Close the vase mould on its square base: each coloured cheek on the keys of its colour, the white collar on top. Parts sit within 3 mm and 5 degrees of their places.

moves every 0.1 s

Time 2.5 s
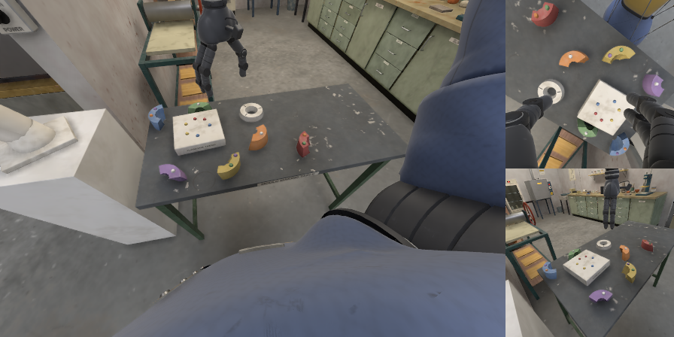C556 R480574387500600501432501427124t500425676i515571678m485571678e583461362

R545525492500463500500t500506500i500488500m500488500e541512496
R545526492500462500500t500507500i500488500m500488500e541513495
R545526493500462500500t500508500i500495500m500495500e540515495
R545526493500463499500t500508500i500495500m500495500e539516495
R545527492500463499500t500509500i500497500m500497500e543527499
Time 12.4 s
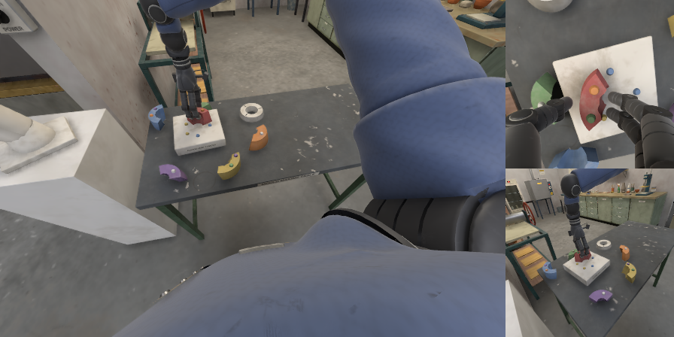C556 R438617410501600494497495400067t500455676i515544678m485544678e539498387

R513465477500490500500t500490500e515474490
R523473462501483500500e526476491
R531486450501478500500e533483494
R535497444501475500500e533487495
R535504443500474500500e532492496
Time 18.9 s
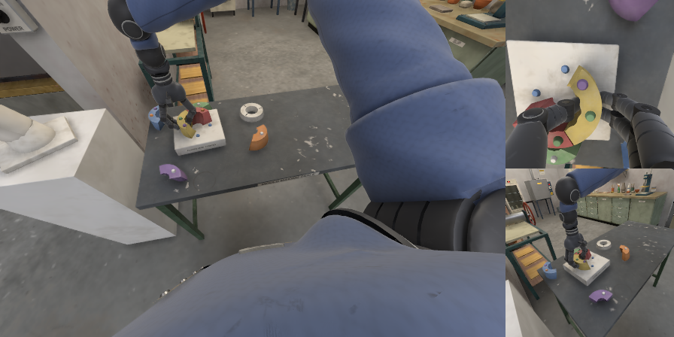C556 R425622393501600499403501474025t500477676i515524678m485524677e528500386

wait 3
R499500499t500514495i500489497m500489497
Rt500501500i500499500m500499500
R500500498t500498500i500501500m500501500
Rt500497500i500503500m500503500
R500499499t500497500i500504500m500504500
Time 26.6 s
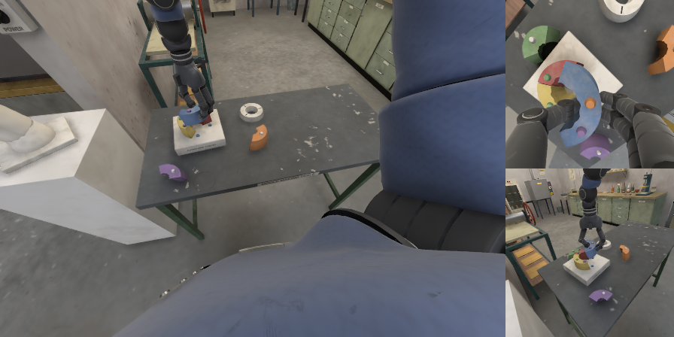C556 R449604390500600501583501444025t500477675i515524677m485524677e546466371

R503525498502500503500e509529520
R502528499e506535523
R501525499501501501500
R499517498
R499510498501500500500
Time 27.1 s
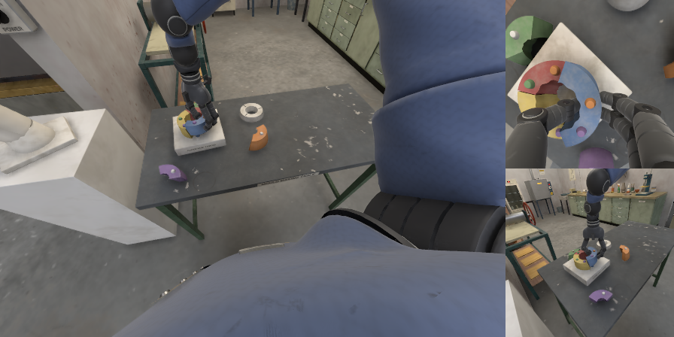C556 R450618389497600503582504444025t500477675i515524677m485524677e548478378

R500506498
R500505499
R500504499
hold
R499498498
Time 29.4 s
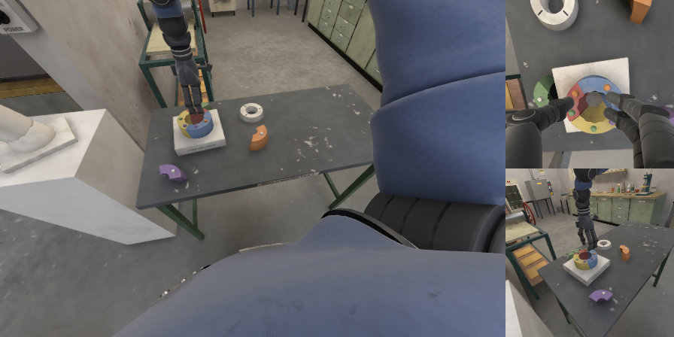C556 R445605402500600503500503400053t500462677i515537678m485536678e547479379

R492498517500544499500
R492500518500544500500e492518509
R493501518500544500500e493518508
R494502518500545500500e493520509
R492503517500545500500e492521509
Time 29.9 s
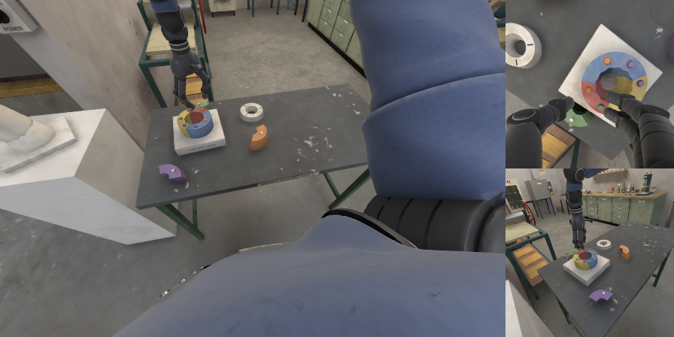C556 R442605412502600501426502432053t500462677i515537678m485536678e543488383

R492503517500544500500e489512505
R493504517500544500500e488507502
R493504517501544500500e490511504
R493506517501545500500e491517506
R492507518501545500500e488511503
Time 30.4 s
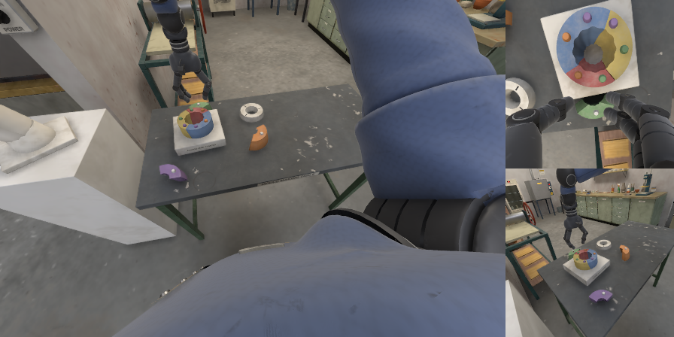C556 R438608422501600500400501508053t500462677i515537678m485536678e538494386

R493508518501544500500e487512503
R493508518501544500500e489517505
R493510517501544500500e488514503
R492512517501544500500e486512502
R492513516501542500500e487519505
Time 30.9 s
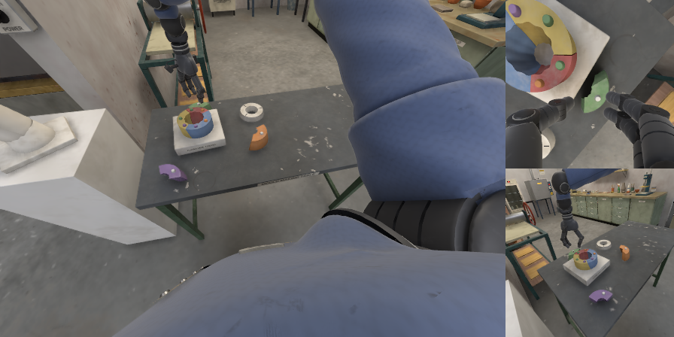C556 R434614432501600500437501577053t500462677i515537678m485536678e531499387

R494515514501538500500e490527508
R496516510501528500500e493525507
R498514506501517500500e494519505
R499508501501507500500e496509502
R499501499501502500500e497505501
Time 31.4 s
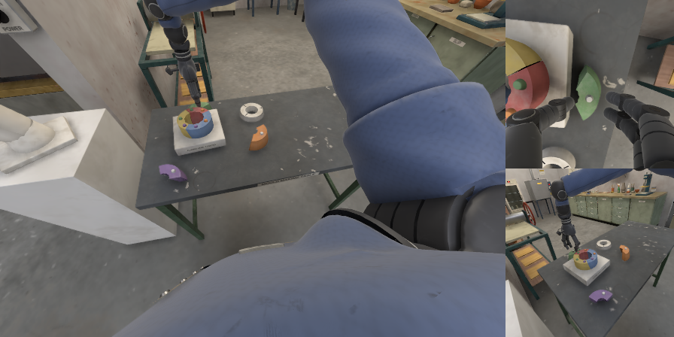C556 R433621436501600500469500595053t500462677i515537678m485536678e528508389

R499498498e497504501
Re497504501
hold
hold
R499504499
R499510499500499501500
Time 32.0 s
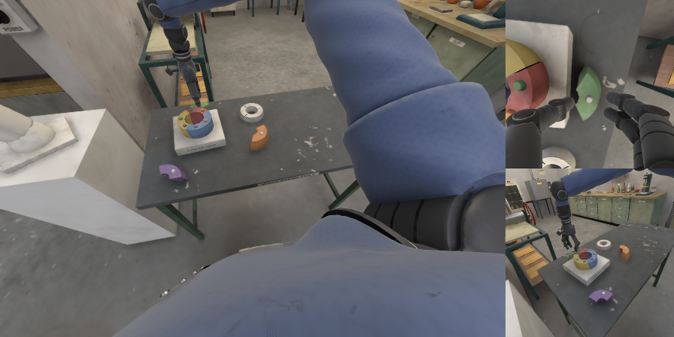C556 R433622436501600501469500595053t500462677i515537678m485536678e528509390

R499515499
R499515500
R499512499
R499508498
R500504498
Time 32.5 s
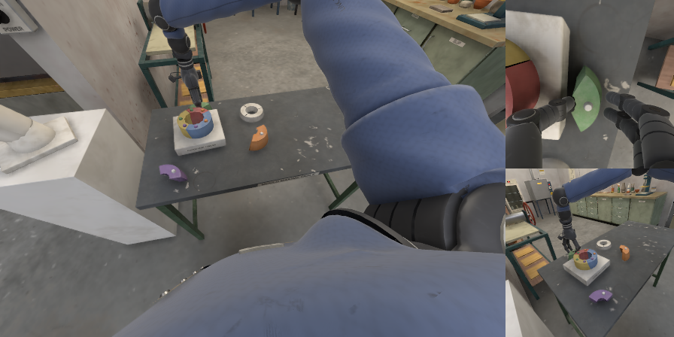C556 R432629436500600500468500595052t500462677i515537678m485536678e528514391

hold
hold
hold
R499501499t500508500i500491500m500492500
Rt500512500i500487500m500488500
R499502500t500512500i500487500m500488500
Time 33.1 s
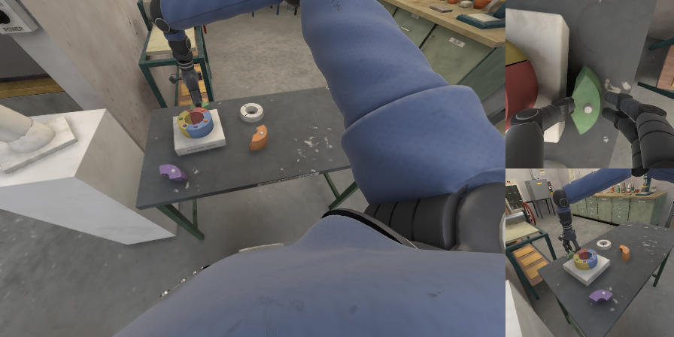C556 R432630436500600500468500595039t500469677i515530678m485530678e528515391

R499501500t500501500i500499500m500501500
R499502500t500509496i500494497m500496498
Rt500520491i500486494m500488495
R500500499t500527488i500480492m500480493
hold
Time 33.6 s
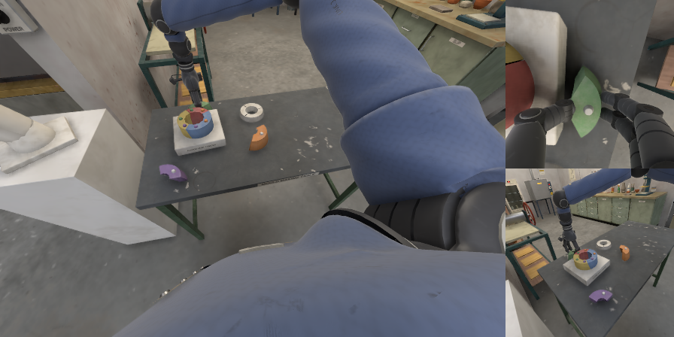C556 R432632437500600501468499595030t500475675i515527677m485527677e528515391

Rt500525491i500479493m500480494
R499498499t500524491
R499493499i500479493e495497498
R499486499
R500473498
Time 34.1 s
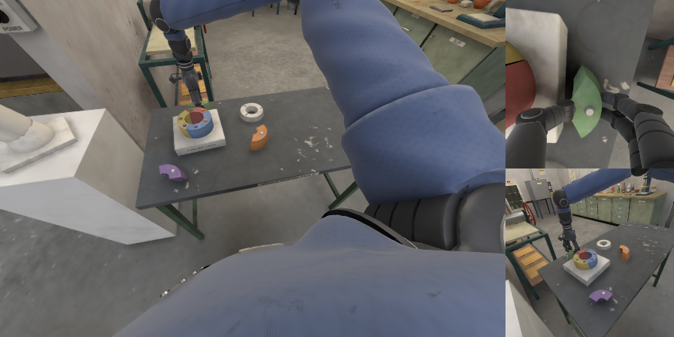C556 R432629437500600501468499595029t500476675i515527677m485526677e528513390

R500461496500499500500
R499447492501496500500e500472492
R497439486501493500500e501464488
R496439476501487501500i500478493m500479493e505462487
R496447467502480501500e510464487
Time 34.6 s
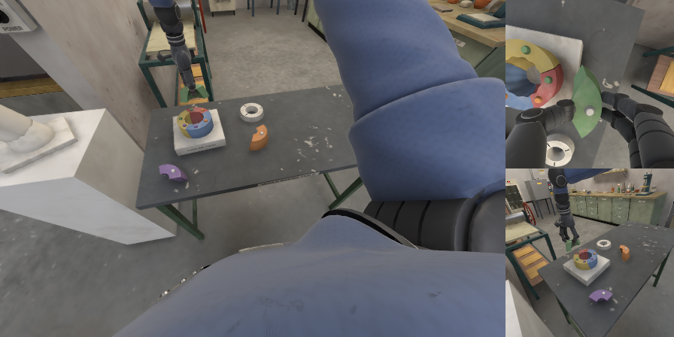C556 R431604431499600502458498591029t500476675i515527677m485526677e532497386

R495462457503474502500e513465487
R494478450503470502500e515472489
R495494448503469502500e514485494
R495505453502472503500e513495499
R496510466501480502500
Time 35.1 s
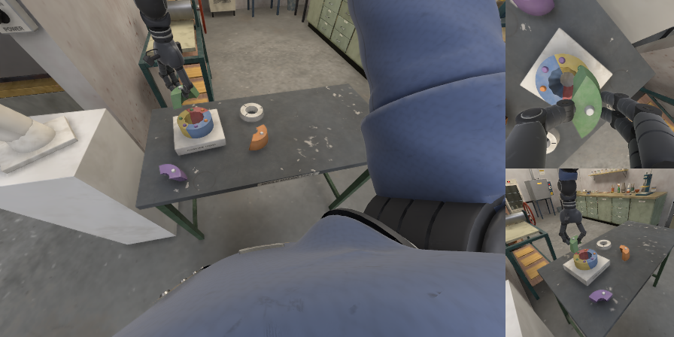C556 R429596407493600507419491558028t500476675i515526678m485526677e540484381

R497508479500488502500
R498505490
R499500496499498500500
hold
hold
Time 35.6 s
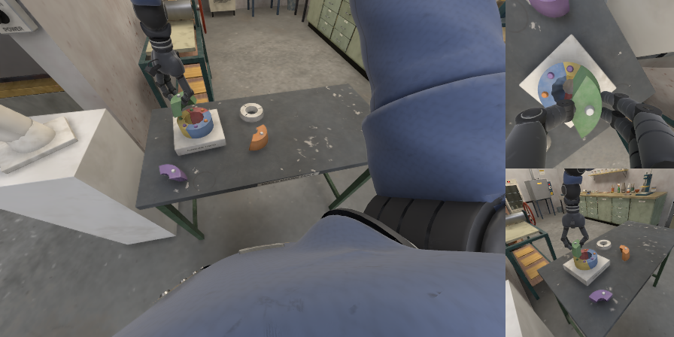C556 R428599402491599506413490548028t500476675i515526678m485526678e541485381

R500504499500501501500
R501511500501502501500
R501513500
R500511499
R499508498
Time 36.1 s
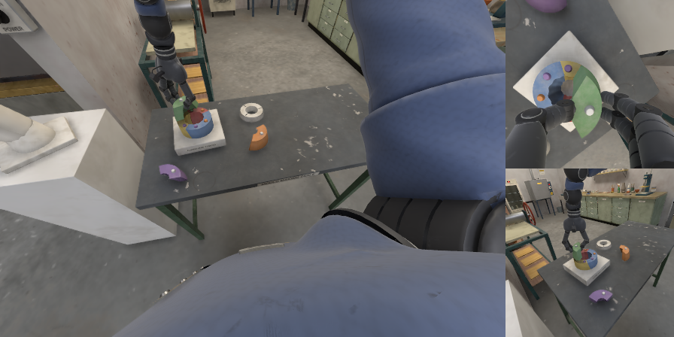C556 R428605402490599506414489550028t500476675i515526678m485526678e541488383

R499505498e498505502
R499504499e498503501
R500503499
R500501498
hold
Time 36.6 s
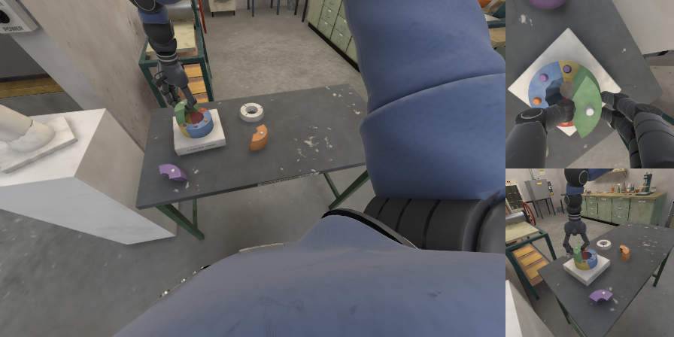C556 R428608402490599506414489550028t500476675i515526678m485526678e541490384

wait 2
R499499499t500511496i500488496m500489496
R499500499t500500501i500499500m500499500
Rt500499500i500502500m500502500
Rt500498499i500503500m500503500
R500499499t500497499i500504500m500504500
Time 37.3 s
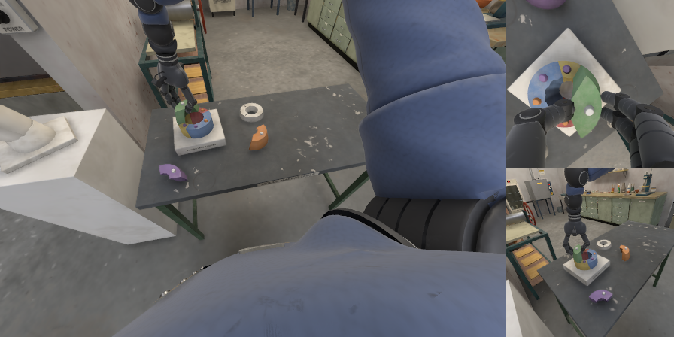C556 R428608402490599506414488550034t500473675i515529678m485529678e541490384

R500497499t500492500i500508500m500508500
R500488499t500482501i500515500m500516500
R501479498500498500500t500476501i500522500m500522500
R508472496500490500500t500479501i500519500m500519500
R518471495500480500500e520480491
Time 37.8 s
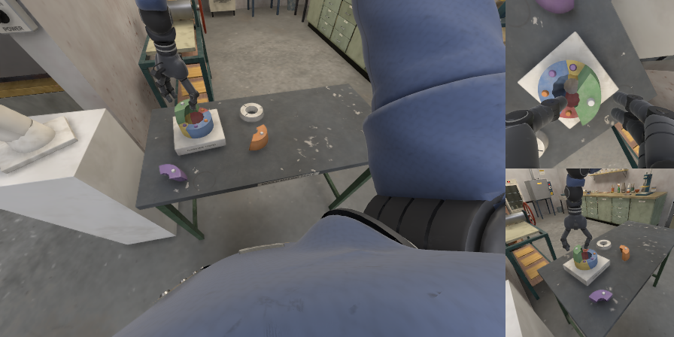C556 R431600402490599505409488541082t500447676i515552678m485551678e544486382

R529478493500469499500t500494500e528480491
R536489491500461498500e531485493
R539498491500457498500e531490494
R538502490500457498500e528491494
R539505490500457498500e525490493
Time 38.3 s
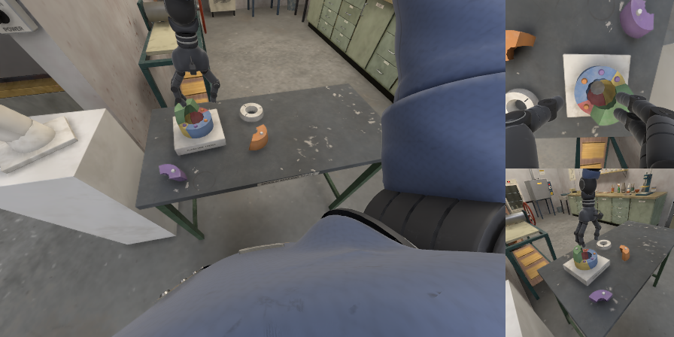C556 R450597397491600498405491470089t500444676i515554678m485554678e560477378

R539506490500456498500e523490492
R539508489501456498500e521491492
R538509489501457498500e519491492
R538510490501457498500e522498496
R539511490501457499500e527509501
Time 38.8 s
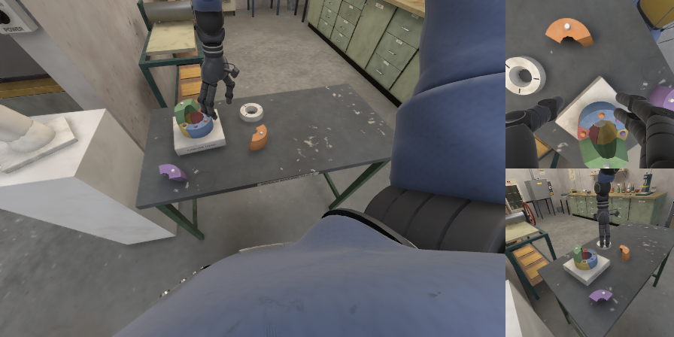C556 R471602392497600495455494411089t500444676i515554678m485554678e572472373

R539512490502457499500e530515504
R539513490502457499500e531518504
R539514489502457499500e532519503
R539515489502457499500e536523503
R539515489502457500500
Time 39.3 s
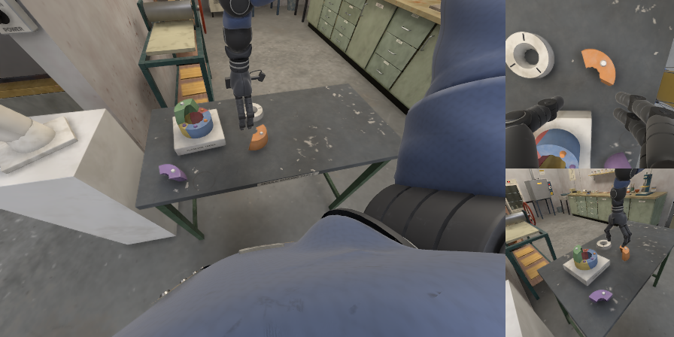C556 R492610387501600497532497405089t500444676i515554678m485554678e590481374

R538517489502458500500
R536517490502460500500e537524499
R533518491502464500500e536528500
R525517494501473500500
R514513495501483500500
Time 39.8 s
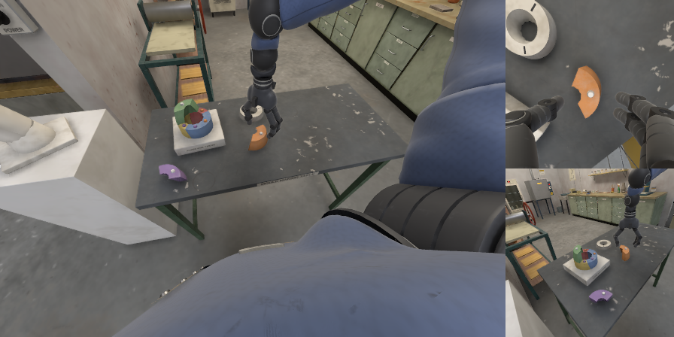C556 R508620383500600500581500442089t500444676i515554678m485554678e607492372

R505507497
R501501498500498499500
hold
R499498499500500500500
R499500499t500505500i500496500m500495500
